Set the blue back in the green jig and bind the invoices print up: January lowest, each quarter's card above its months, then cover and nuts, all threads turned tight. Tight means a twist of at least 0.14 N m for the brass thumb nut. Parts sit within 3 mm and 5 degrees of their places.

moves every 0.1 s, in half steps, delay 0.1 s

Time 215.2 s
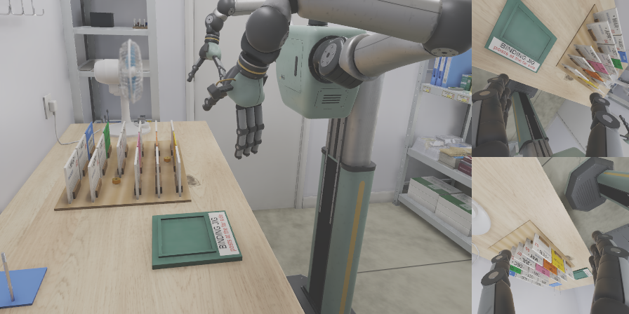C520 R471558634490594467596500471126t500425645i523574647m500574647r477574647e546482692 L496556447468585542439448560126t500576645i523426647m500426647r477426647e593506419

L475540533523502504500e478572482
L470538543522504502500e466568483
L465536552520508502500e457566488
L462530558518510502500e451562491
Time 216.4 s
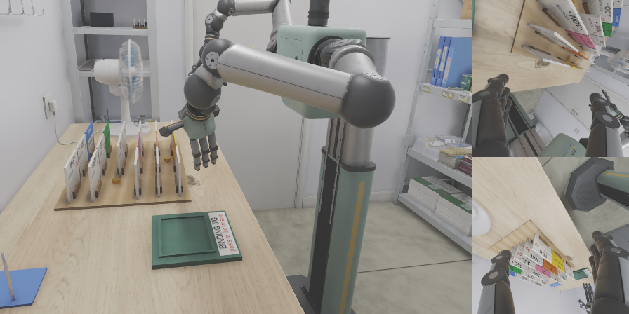C520 R471558634490594467596500471126t500425645i523574647m500574647r477574647e546482692 L473574486486568572456431557126t500576645i523426647m500426647r477426647e554531417

L482508560488522499500e420472522
L483506550484520500500e424464526
L486506542482518498500e429454530
L487506533478516500500e437446531
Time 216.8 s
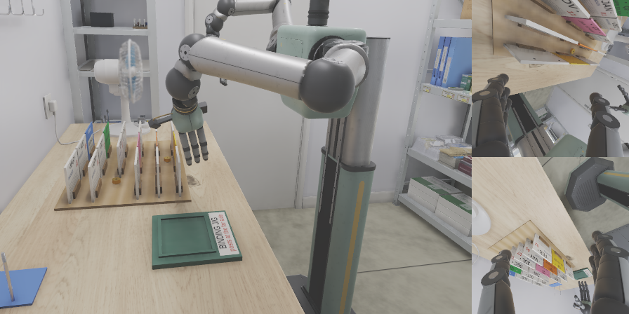C520 R471558634490594467596500471126t500425645i523574647m500574647r477574647e546482692 L468576498498575566464438570126t500576645i523426647m500426647r477426647e537523422

L488506521476514501500e445440532
L489504511474512501500e449440535
L490502503474512501500e457438535
L489502493474510503500e464436538
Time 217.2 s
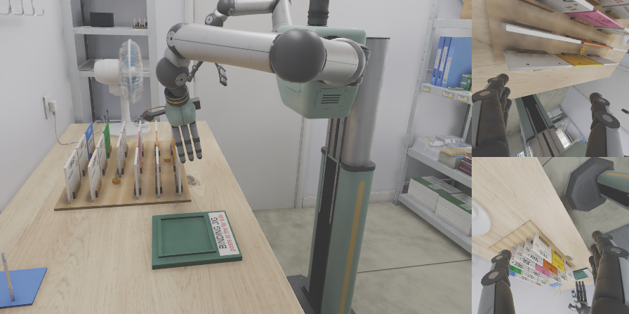C520 R471558634490594467596500471126t500425645i523574647m500574647r477574647e546482692 L465578502504586551472452583126t500576645i523426647m500426647r477426647e526510429

L486498485472508503500e468438540
L488494479472506503500e476438539
L489492475474504503500e482440538
L487488471474502505500e488444535
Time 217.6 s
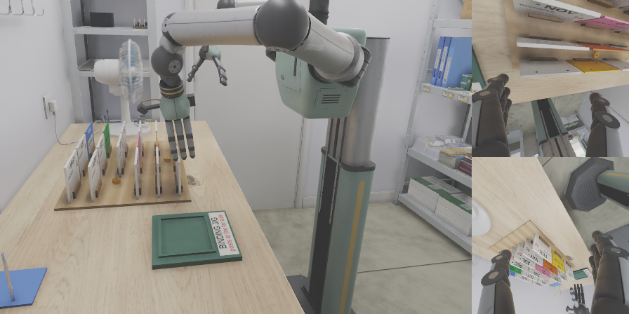C520 R471558634490594467596500471126t500425645i523574647m500574647r477574647e547482692 L462578498506594532478469593126t500576645i523426647m500426647r477426647e521497437

L488486467476500504500e490446535
L488486465476500504500e493450533
L490484467478500504500e495458531
L491484469482500504500e497462528
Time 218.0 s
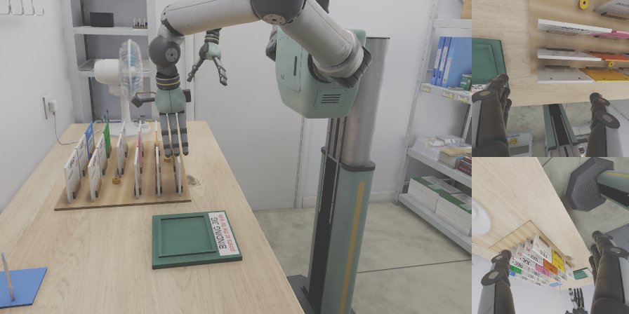C520 R471558634490594467596500471126t500425645i523574647m500574647r477574647e546482692 L459575491503599515479486597126t500576645i523426647m500426647r477426647e520486444

L493482471484498504500e499466526
L493484473484498504500e501470524
L496486476488498503500e500476520
L498488482492500503500e500482516
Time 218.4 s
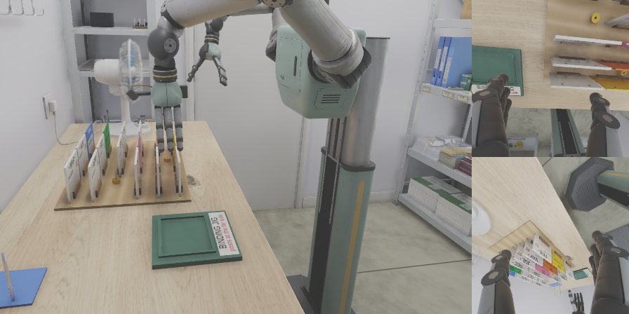C520 R471558634490594467596500471126t500425645i523574647m500574647r477574647e546482692 L457572484501600504478497597126t500576645i523426647m500426647r477426647e521479448

L499490486494500503500
L501494490496500500500
hold
L502498498498500500500
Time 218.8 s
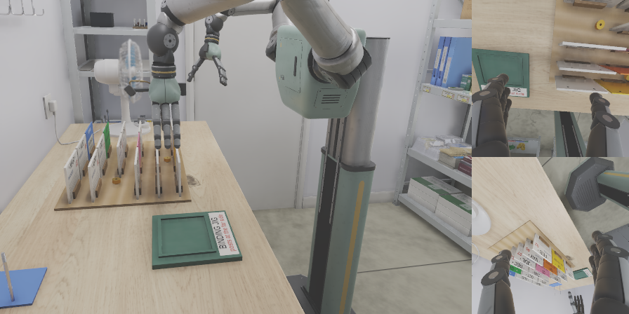C520 R471558634490594467596500471126t500425645i523574647m500574647r477574647e546482692 L456570482500600500478500597126t500576645i523426647m500426647r477426647e521478450

hold
hold
hold
hold
hold
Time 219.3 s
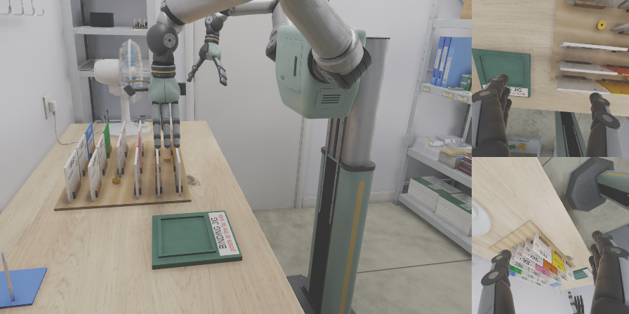C520 R471558634490594467596500471126t500425645i523574647m500574647r477574647e547482692 L456570482500600499478501597126t500576645i523426647m500426647r477426647e521478450

L506498497
hold
hold
hold
B500501499
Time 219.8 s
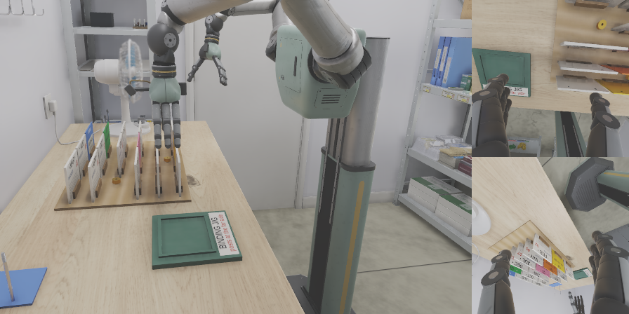C520 R471558634490594467596500471126t500425645i523574647m500574647r477574647e547482692 L457570482500600499478501597126t500576645i523426647m500426647r477426647e521478450

B498505495
B496512488
B493520481
B490528474
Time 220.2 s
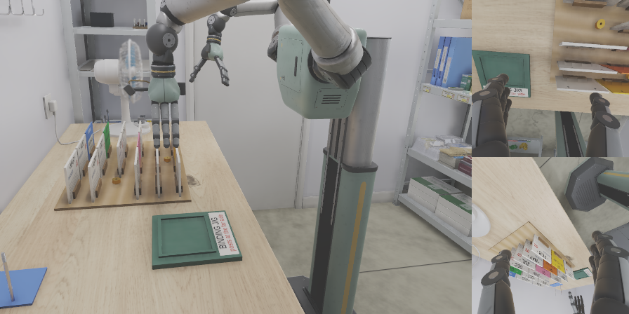C520 R475558634489594467595500467126t500425645i523574647m500574647r477574647e554482689 L456570482500600499481501598126t500576645i523426647m500426647r477426647e520478447

B488535467
B487542461
B485549455
B483553450
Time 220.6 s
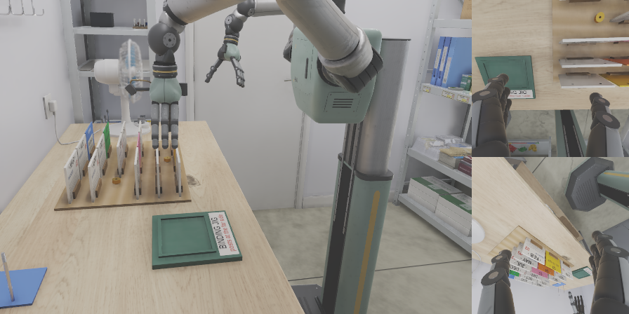C520 R494558629485594469590500457126t500425645i523574647m500574647r477574647e578482674 L457570480500600499492501600126t500576645i523426647m500426647r477426647e517478438

B482557445
B482562441
B481564440
B480567437
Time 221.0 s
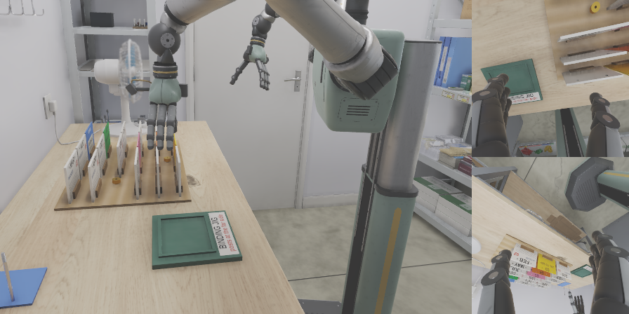C520 R520558618480594472581500442126t500425645i523574647m500574647r477574647e610482648 L458570477500600499510501600126t500576645i523426647m500426647r477426647e509478426

B480569436
B480568437
B480568436
B481566438
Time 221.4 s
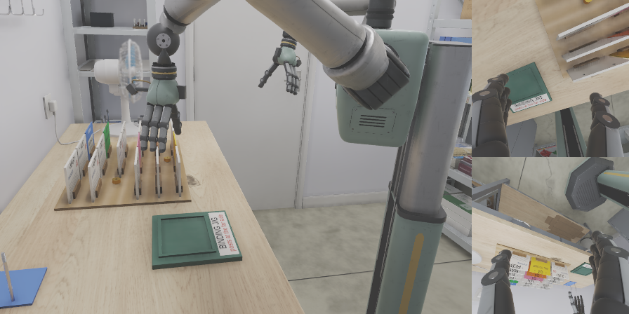C520 R546558600475594476569500427126t500425645i523574647m500574647r477574647e640482613 L458570474500600499529501596126t500576645i523426647m500426647r477426647e498478415

B481562441
B482559444
B484554449
B485548455
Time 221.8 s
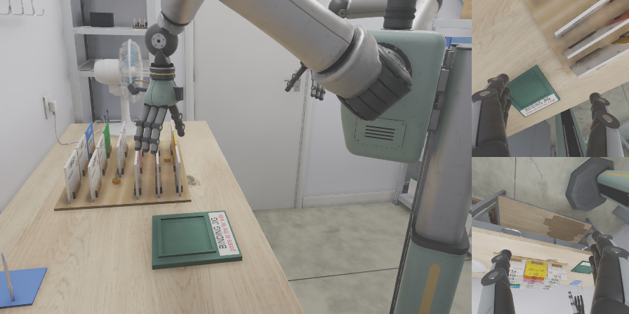C520 R565558580471594481555500417126t500425645i523574647m500574647r477574647e660482577 L457570471499600500545501589126t500576645i523426647m500426647r477426647e486478406

B486542460
B488535466
L504498502 B491529472
B493522479
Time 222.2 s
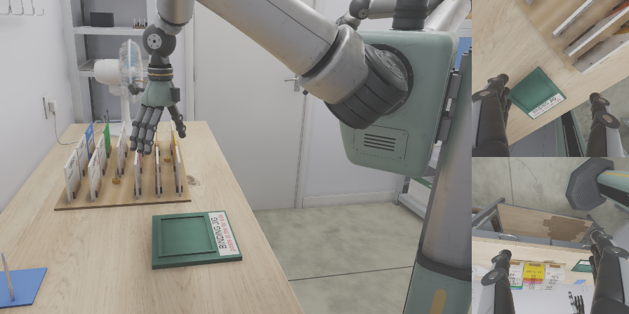C520 R575558567470594484546500411126t500425645i523574647m500574647r477574647e670482554 L456570470499600500554501584126t500576645i523426647m500426647r477426647e479478402

B495514487
R502500502
hold
hold
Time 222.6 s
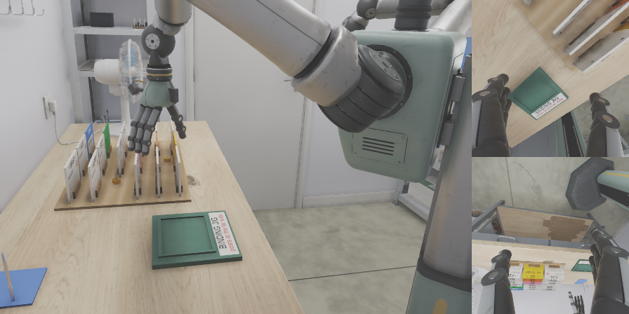C520 R577558563469594485544500410126t500425645i523574647m500574647r477574647e671482548 L456570469499600500556500583126t500576645i523426647m500426647r477426647e477478401

hold
hold
hold
hold
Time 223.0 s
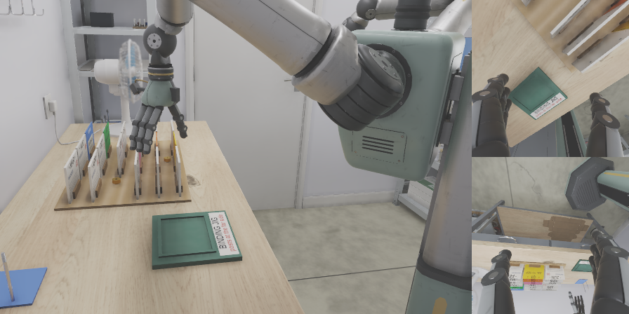C520 R578558564469594485544500410126t500425645i523574647m500574647r477574647e672482548 L457570470499600500556501583126t500576645i523426647m500426647r477426647e477478401

hold
hold
L490500485502490496500t500498500i500502500m500502500r500502500
L478504464505476491500t500495500i500505500m500505500r500505500
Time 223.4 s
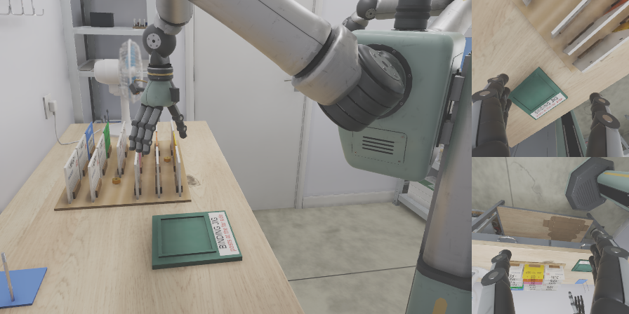C520 R578558564469594485544500410126t500425645i523574647m500574647r477574647e672482548 L456570469500600500553500585126t500575645i523426647m500426647r477426647e477478400

L457508436509458487500t500495500i500505500m500505500r500505500
L438512412512442483500t500496500i500505500m500505500r500505500
L429514399514430478500t500496500i500504500m500504500r500504500
L429514397512428479500i500504500m500504500r500504500
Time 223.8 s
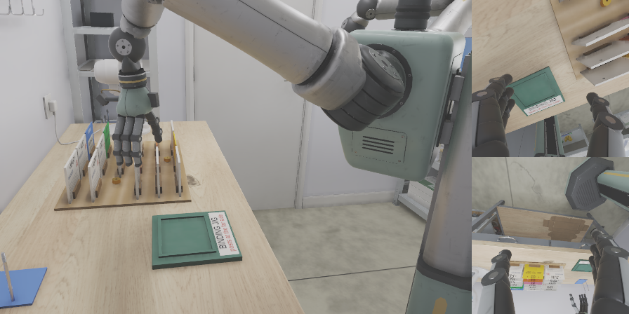C520 R577558564469594485544500410126t500425645i523574647m500574647r477574647e672482548 L444572452511599511515487598119t500570645i523433647m500433647r477433647e474487381

L427514395510426479500t500497500i500502500m500502500r500502500
L429514399508426481500t500496501i500502500m500502500r500502500e507540431
L429514397506424481500t500501500i500500499m500500499r500500499e510534441
L431512399506424483500t500499500i500501500m500501500r500501500
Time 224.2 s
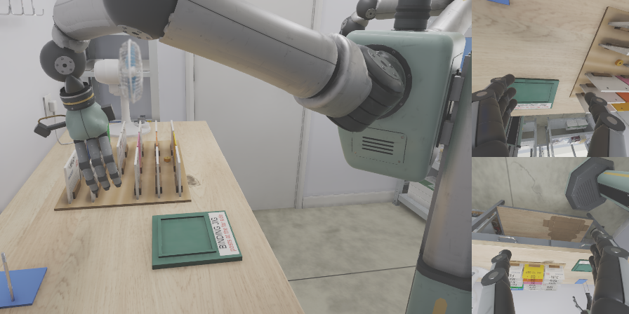C520 R577558564469594485544500410126t500425645i523574647m500574647r477574647e672482548 L428576430516595527457482589113t500567646i523436647m500436647r477436647e475496365

L431514399504424483500t500493501i500504501m500504501r500504501
L429514397502424484500t500499499i500499500m500499500r500499500
L429512399501424486500
L431512401499424488500
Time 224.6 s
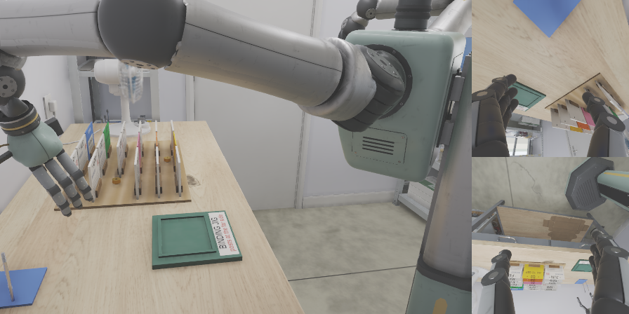C520 R577558564469594485544500410126t500425645i523574647m500574647r477574647e672482548 L413579408509592537414489549110t500564645i523437647m500437647r477437647e477504357

L433514402497424488500
L434514404497426488500
L441520414495432492500
L453524433495446494500
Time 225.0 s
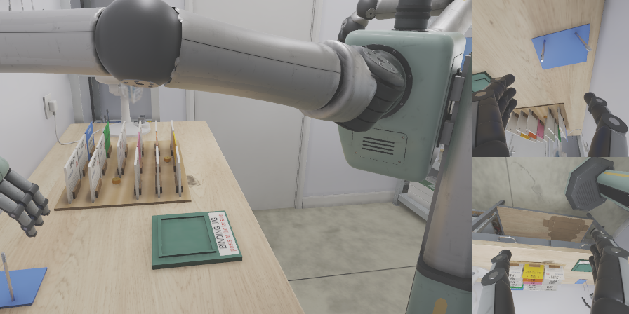C520 R577558564469594485544500410126t500425645i523574647m500574647r477574647e672482548 L398583387497593538400498497113t500566645i523435647m500435647r477435647e475508358

L471518457496466496500
L488508481498484498500
L497500494498494502500
hold
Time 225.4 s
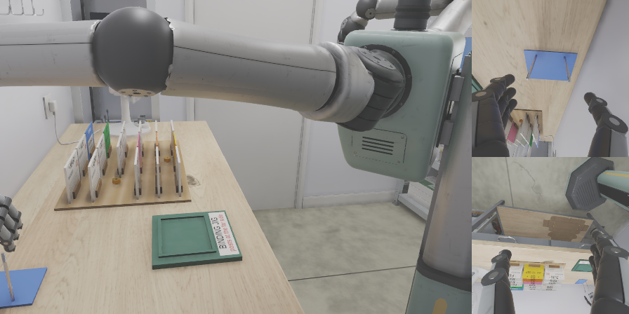C520 R577558564469594485544500410126t500425645i523574647m500574647r477574647e672482548 L394586380493593536402500480113t500566645i523435647m500435647r477435647e474510360

hold
L502498500500500500500
hold
L502498502
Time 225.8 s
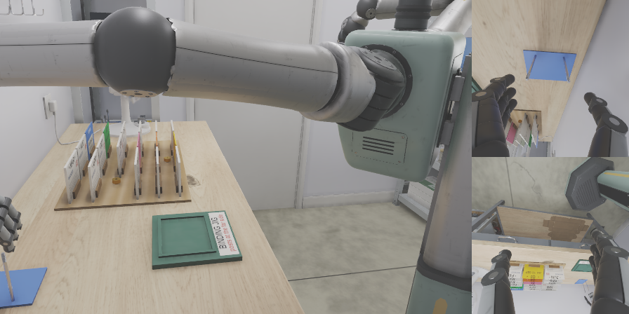C520 R577558564469594485544500410126t500425645i523574647m500574647r477574647e672482548 L394586380493593535402500480113t500566645i523435647m500435647r477435647e474510360

hold
hold
L504496502
L504496504
hold
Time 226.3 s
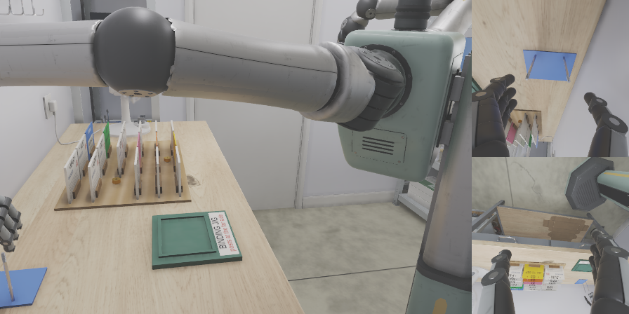C520 R577558564469594485544500410126t500425645i523574647m500574647r477574647e672482548 L394586381493593535402500480113t500566645i523435647m500435647r477435647e474510360

hold
L506508497t500499500i500501500m500501500r500501500
Rt500504500i500496500m500496500r500496500 L510522495t500496500i500504500m500504500r500504500
Rt500507500i500493500m500493500r500493500 L511538493t500492500i500508500m500508500r500508500
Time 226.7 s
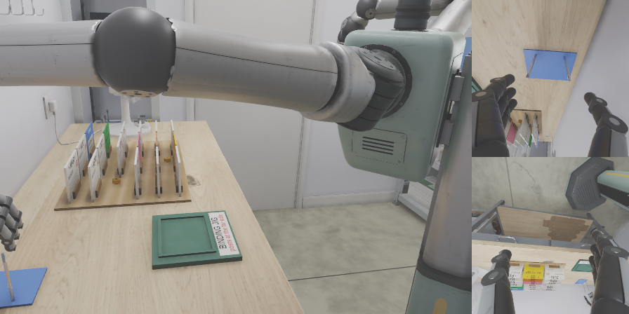C520 R577558564469594485544500410126t500425645i523574647m500574647r477574647e672482548 L394587381493593535402500480112t500566645i523436647m500436647r477436647e475511358

Rt500510500i500490500m500490500r500490500 L509548493500498500500t500490500i500510500m500510500r500510500
Rt500510500i500490500m500490500r500490500 L506536497t500490500i500511500m500511500r500511500
Rt500509500i500489500m500489500r500489500 L504520498i500511500m500511500r500511500
Rt500507500i500489500m500489500r500489500 Lt500494500i500511500m500511500r500511500
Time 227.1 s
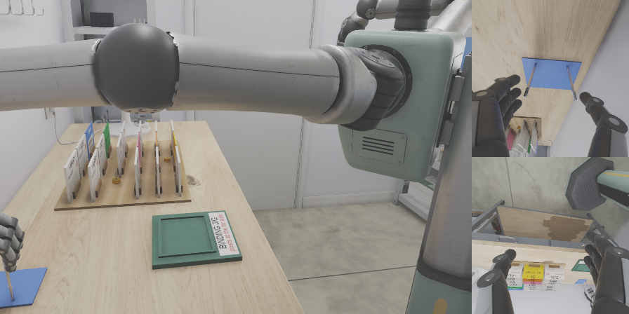C520 R577558564469594485544500410109t500436646i523562647m500562647r477562647e672482548 L395596380493593535402500479091t500556645i523447647m500447647r477447647e475515356

Rt500506499i500489499m500489499r500489499 Lt500494500i500505500m500505500r500505500
Rt500506499i500489499m500489499r500489499 L502496502t500493500i500504500m500499500r500504500
Rt500507500i500489500m500489500r500489500 Lt500499501m500503500
Rt500508499i500489500m500489500r500489500 Lt500491501i500506500m500509500r500506500
